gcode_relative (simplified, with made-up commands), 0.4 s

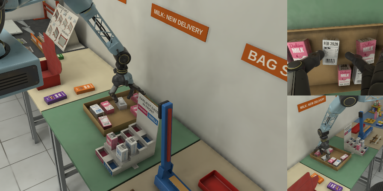R 748 237 59, 6 -1 -100, 97 -25 6, 56, tips 0 -42 176, 30 122 159, 0 38 178, -30 124 157. Camera -39 -698 925, 59 57 -57, 73 -67 8

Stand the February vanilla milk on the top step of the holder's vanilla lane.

G91 G1 X-9.7 Y22.1 Z20.0 A0.0 B0.0 C0.0 S55.2
